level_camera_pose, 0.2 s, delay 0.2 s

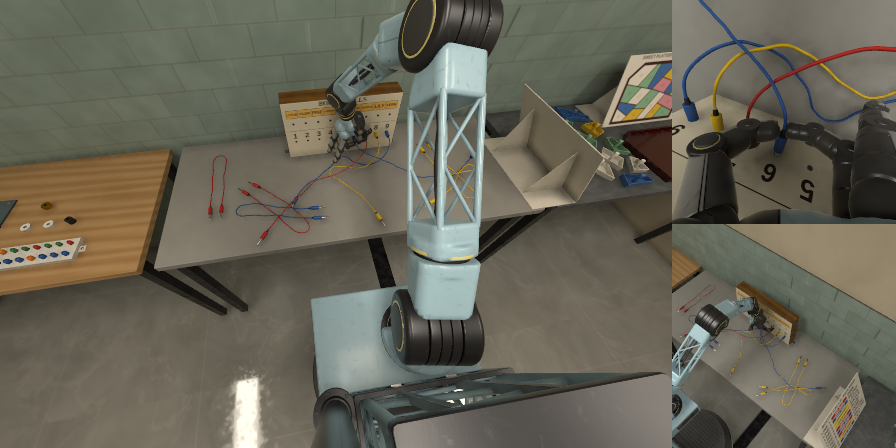R 85 707 848, 24 94 22, -90 30 -30, 4, tips 0 -17 156, 30 109 170, 0 10 158, -30 113 167. Base. Camera 781, 0 85 53, 100 0 0
R521677462524594522410530470004t500500500i500500500m500500500r500500500 B500500500

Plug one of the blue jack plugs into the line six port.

R521677464524594522410530470000t500513493i500499500m500479487r500487508
